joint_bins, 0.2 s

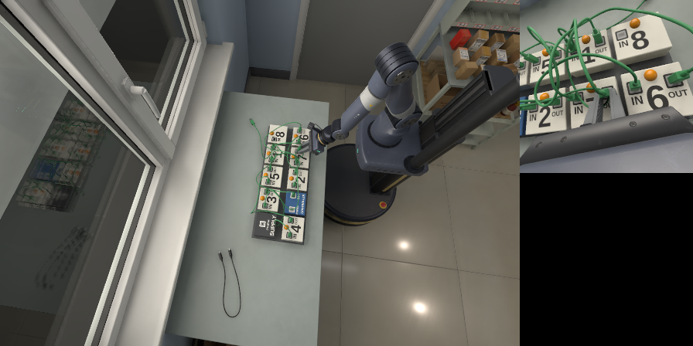R joints -23 37 124 -154 20 172, 449 125 837, 61 9 -79, 7 -100 -6, 15. Torso joints 477. Base. Camera 565 715 1935, 5 -38 -93, -99 -13 -1

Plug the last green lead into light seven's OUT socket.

127 128 128 129 128 128 0 128 128 128 128
